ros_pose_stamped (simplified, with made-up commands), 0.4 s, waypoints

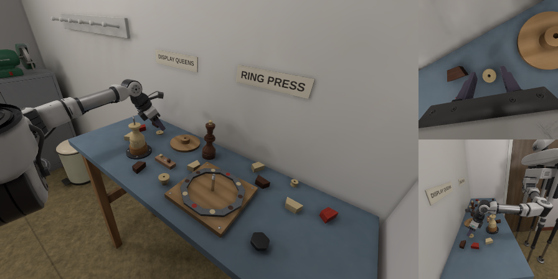R 854 217 45, 42 -20 -88, -44 -90 0, 53. Base. Camera 189 -365 498, 77 36 -52, 45 -89 5
pose: {position: {x: 0.8540, y: 0.2172, z: 0.0450}, orientation: {x: 0.946, y: -0.217, z: 0.236, w: 0.053}}
gripper: {position: 0.0525}
base: {forward: 0.0000, left: 0.0000, turn_left: 0.000}

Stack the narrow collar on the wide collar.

pose: {position: {x: 0.8535, y: 0.2196, z: 0.0176}, orientation: {x: 0.946, y: -0.217, z: 0.236, w: 0.053}}
base: {forward: -0.0001, left: 0.0001, turn_left: 0.000}
